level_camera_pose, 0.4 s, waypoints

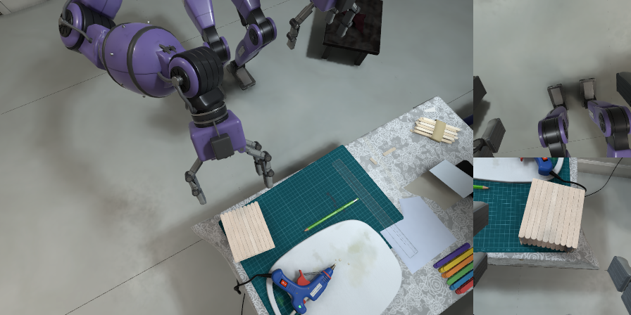R -8 472 93, 24 74 -63, -94 0 -35, 128. L 200 448 502, 0 100 0, -88 0 -47, 128. Camera 638, -1 94 34, 100 1 0
R498618273524574437406500465128 L550612375500600500412500453128

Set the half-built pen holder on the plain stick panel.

R498617274524574437406500465128
